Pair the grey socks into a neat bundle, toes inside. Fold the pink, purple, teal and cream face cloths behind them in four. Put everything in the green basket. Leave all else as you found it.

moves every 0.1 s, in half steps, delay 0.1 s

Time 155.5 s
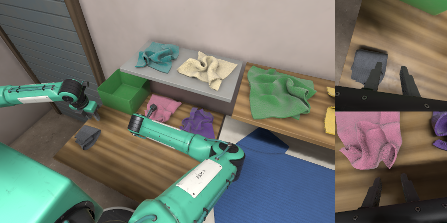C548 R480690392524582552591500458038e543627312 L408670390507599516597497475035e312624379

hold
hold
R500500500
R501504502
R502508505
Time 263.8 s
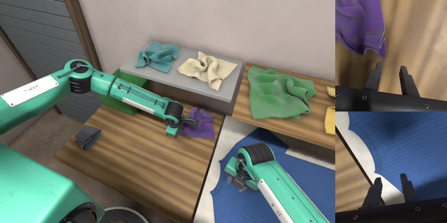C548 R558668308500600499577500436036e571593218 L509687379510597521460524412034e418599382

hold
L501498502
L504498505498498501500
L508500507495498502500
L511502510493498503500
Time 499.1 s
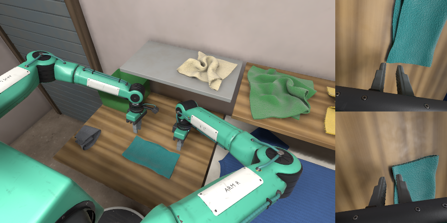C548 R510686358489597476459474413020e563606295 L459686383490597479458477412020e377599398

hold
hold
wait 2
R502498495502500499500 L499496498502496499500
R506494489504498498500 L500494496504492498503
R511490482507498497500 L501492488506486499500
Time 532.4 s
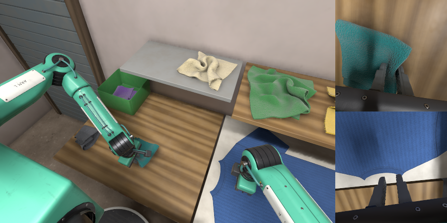C548 R559660308503600508459509409020e569589212 L460698350510597520459523412020e395600393

L497504497500500500500
L497504497500500500493
hold
hold
hold
L496502495498500501492
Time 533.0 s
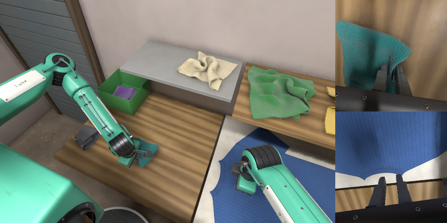C548 R559660308503600508459509409020e569589212 L461698350511597521459523412016e395600393

L496502495498500501492
L497506497498500501494
L497504497498500501494
L497504497498500501495
L497504497498500501495
L497504497498500501495
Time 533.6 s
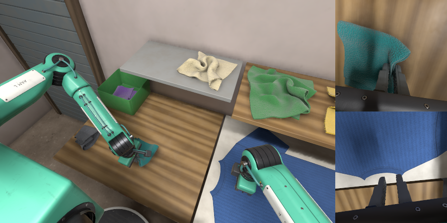C548 R559660308503600508459509409020e569589212 L461698350510597521459523412010e395600393

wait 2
L497496499500500500500
L497492497
L496482500503502501500
L496470502504502500500
L500462504505500498500
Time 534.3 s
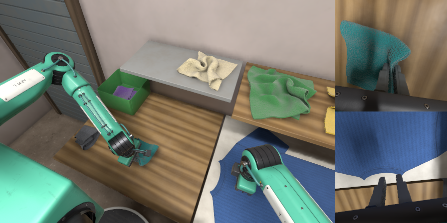C548 R559660308503600508459509409020e569589212 L460696350510597522459524412009e395598394

L502458510507500497500
L501456513507500497500
L502458519507500497500
L503464521507500497500
L503470521507500497500e498468501
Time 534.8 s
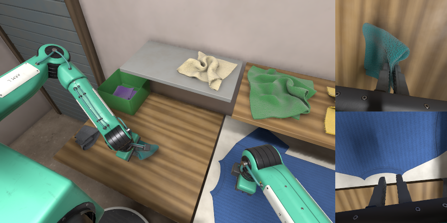C548 R559660308503600508459509409020e569589212 L461685353512596527459530414009e393591395

L502478514505500498500e498480501
L500486509e496488502
L497494503502500499500e498496501
hold
hold
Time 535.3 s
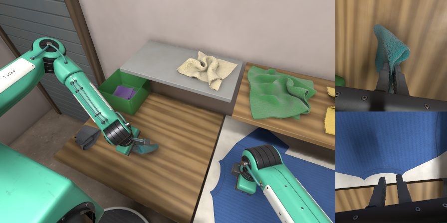C548 R559660308503600508459509409020e569589212 L462680357514594530459533415009e392586395

hold
hold
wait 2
R497496499 L498492501
R496492500500500500503 L498486505
R494486501 L497474512
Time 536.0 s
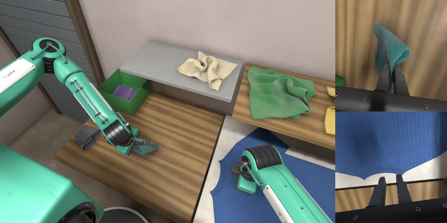C548 R559660308503600508459509409020e569589212 L462680357514594530460533415009e392585395

R490480502 L495464518
R487474506501502497500 L490454522
R484468507501502497505 L486450526502498499500
R483464510502500499500 L482448532
R481462511 L478448534e456458505
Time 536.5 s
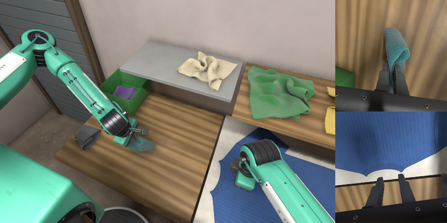C548 R557655309504600509459510409028e570589213 L461670362514594531460534415009e386578396

R479458512 L474450536502500499500e451458504
R477456513502500499504 L473450537e450462501
R473452519 L463450539504498498500
R471446524502500499500 L454448543
R467440528502500499500 L443448548
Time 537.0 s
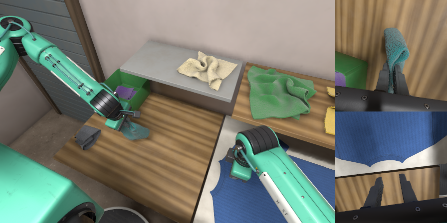C548 R552643313505599510459511410032e571588216 L453656373514594532461535415009e371568397

R463438530502500499504 L437450550502500499500
R462436533502500499500 L434452554504500498500e404474487
R463434534502500499500 L435454556504500498500e406476481
R466436537502500499500 L440458556e409484480
R467438539502500499500 L446460560504500498500
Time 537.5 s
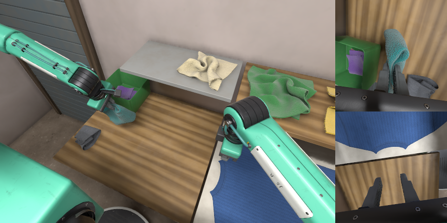C548 R543627321505599512459513410036e574585229 L437643387515593533461537415009e345560394

R470442540e507472563 L450462564
R472442541 L453464572504500498500
R474440545 L459466578505500498500
R477442550 L464468585
R479446551 L473470585505498498500
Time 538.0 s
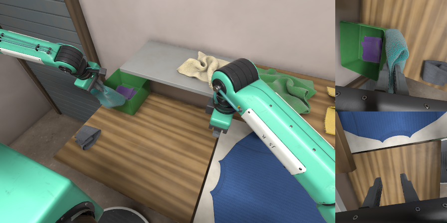C548 R535610333506599512459514410036e576578246 L424633406517592535461539416009e324560388

R486454550 L484476582e491500495
R490464546 L499486575505500498500e508498503
R495474542 L512492569505500498500
R498478540 L521498570505500498500
R500482539 L525500570505500498500
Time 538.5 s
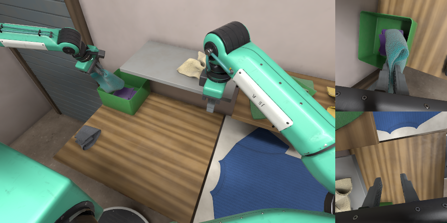C548 R532599347506599512459513410036e574572263 L421628429518591538463542417009e322560387

R500484539500500500500 L528502571505500498500e544508520
R501486537 L527504569505500498500e548508520
R502488534500500500500 L527506565505500498500e545506517
R503490531 L526506558
R503492527500500500500e490490526 L523506551505500498500
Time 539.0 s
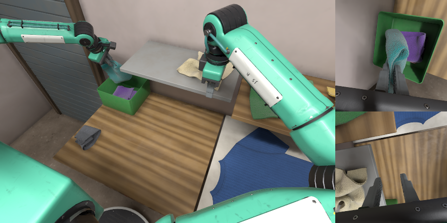C548 R532595358505599511459513410036e571569273 L429630449519589541463545419009e333562392

R504496523e491492524 L520510544
R502496519500500500500e492494521 L517514538504500498500
R504498518 L516518535504500498500
R505500515498500501500 L515524533504500498500
R505500515 L516526530504500498500
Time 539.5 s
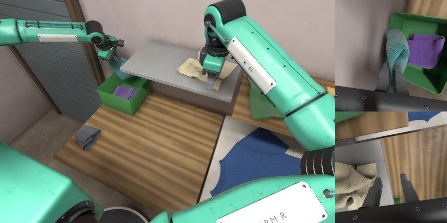C548 R533594365505599511459512409036e569567278 L434634461520588543463547420009e342566395

R502498514 L512530526504500498500
R500498511 L510532522
R501498506 L507532516504500498500
R502498504 L503528512
R501498502 L502518505
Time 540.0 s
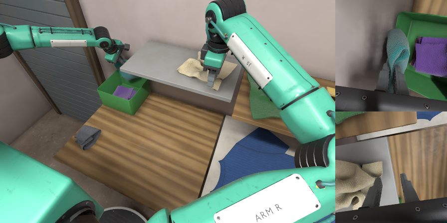C548 R534595369505599510459511409036e568567281 L438643469520587545464549421009e348572397

L501510502e514502502
L500504500502500499500e512498501
Le507502501
hold
R497498499498500501500
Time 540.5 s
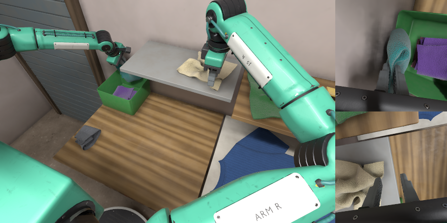C548 R535595370505599510459511409036e568567281 L438646470521587546464550421009e350573398

hold
R499498498
hold
hold
hold
R498496496 L498496496
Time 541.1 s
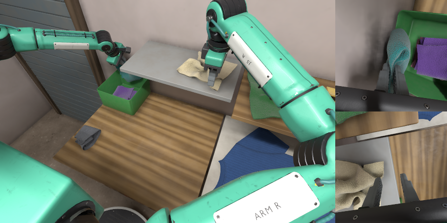C548 R535595370504599509459510409036e568567282 L438646470521587546464550421009e349573398

hold
R498498496
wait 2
R499498498 L499502498
L500508500
L498518501503498497500
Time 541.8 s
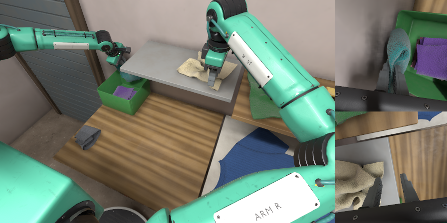C548 R535594369504599509459510409036e568567282 L438646470521587545464550421009e349573398

L496526502
L494528496
L492526488
L489524476500500500500
L485522467498500501500
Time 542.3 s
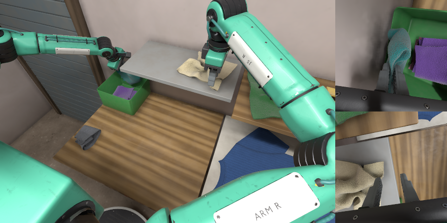C548 R535594369504599509459510409036e568567282 L437653469521586546465551422009e349577398

L483522464495500502500
L482522464491500504500
L484524465491500504500e498506501
L485524467489500505500e503504501
L486522469487500506500e503508501
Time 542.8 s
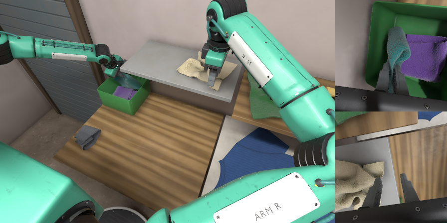C548 R535594369504599509459510409036e568567282 L433660460519589541464545419009e345578398

L486524469485500507500e505512502
L486524469484500507500e510508502
L487526471482500508500
L488524473480500509500
L490526474480502509500
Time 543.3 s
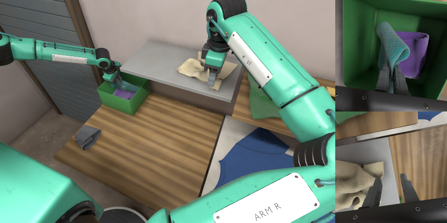C548 R535594369504599509459510409036e568567282 L430668452513595528461531413009e345580398

L490528478482500508500
L490530478482500508500
L492528482484500507500
L493524485485500507500
L495516489489500505500
